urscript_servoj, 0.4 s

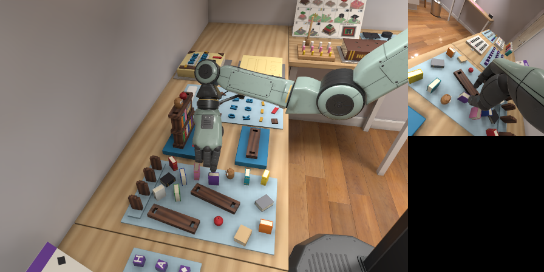R joints 18 32 63 37 -105 -100, 622 -60 106, -1 2 -100, 2 100 2, 13, tips 19 34 149, 20 79 150, 8 53 90, -14 48 80. Torso joints 799. Camera 582 487 690, 9 -75 -66, -100 -9 -3
servoj([0.3222, 0.5611, 1.1009, 0.6516, -1.8353, -1.7539])
rq_move(226)
set_thumb([0.019, 0.034, 0.149])
set_index([0.020, 0.079, 0.150])
set_middle([0.008, 0.053, 0.090])
set_ring([-0.014, 0.048, 0.080])
set_torso([0.799])

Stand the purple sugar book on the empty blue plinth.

servoj([0.3152, 0.5679, 1.0117, 0.6397, -1.7684, -1.8109])
rq_move(225)
set_thumb([0.019, 0.033, 0.149])
